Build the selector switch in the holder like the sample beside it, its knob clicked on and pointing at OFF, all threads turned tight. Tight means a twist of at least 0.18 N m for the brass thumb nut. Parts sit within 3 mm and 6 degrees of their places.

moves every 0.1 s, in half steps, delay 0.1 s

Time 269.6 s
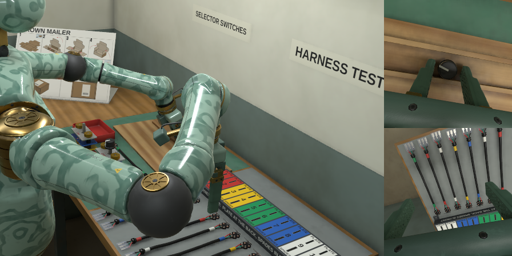C525 R509641464501600501452500588110e492602394 L499692638536591519547499412040e411624613

hold
L498498501501500502475
hold
hold
hold
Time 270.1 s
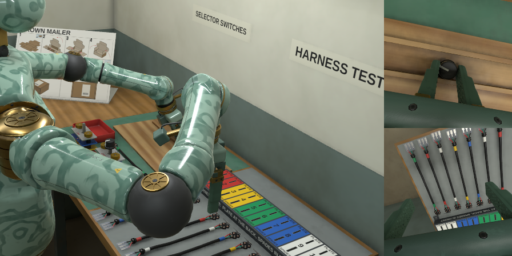C525 R509641464501600501452500588110e492602394 L499692638535592519547500412026e411624613

L499486498
L496462498499498498500
L479444490499486498500
L449442476500466500500
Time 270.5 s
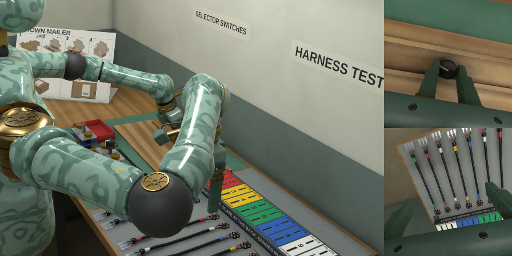C525 R509641464500600501452500588110e492602394 L499687637536591519548499412026e408620616

L425448465500448500500e448454533
L415454459500436500500
L411460457499432503500
L410462455499430503500
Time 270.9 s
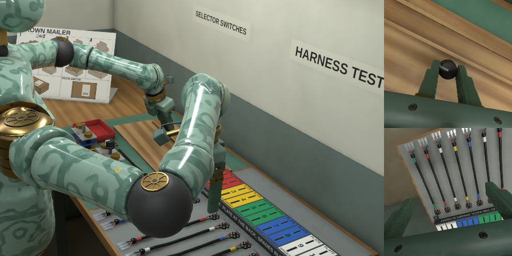C525 R508641464500600501452500588110e492602394 L484677630527591532577499437026e398612621

L410462455499430503500
L409460454499430503500
L407460455499430503500
L407462455499430503500
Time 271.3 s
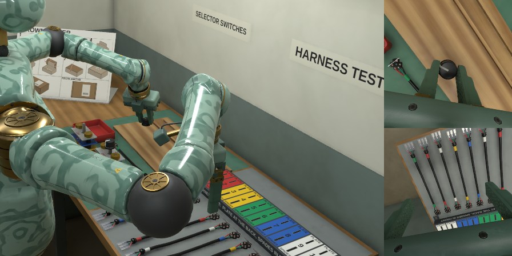C525 R509641464500600501452500588110e492602394 L465669620509591540598499481026e393604623

L408462452499430503500e490440499
L410460451499430503500
L408462449499428503500
L406468449499428503500
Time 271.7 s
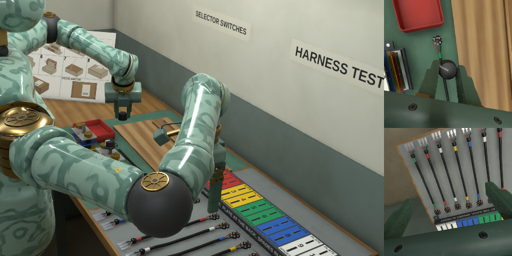C525 R509641464500600501452500588110e492602394 L447661610489592539595498530026e391592623

L405476447499432503500
L406484446499438503500
L422496452498452501500
L449512468498472501500
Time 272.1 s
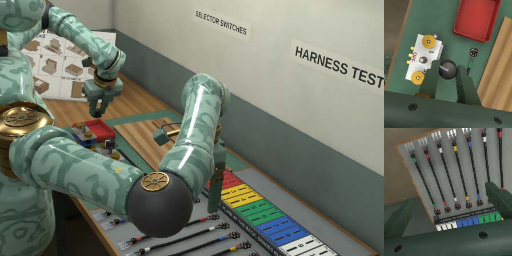C525 R509641464500600501452500588110e492602394 L428656599473592530573499569026e385584622

L473518484
L489510493498496501500
hold
hold
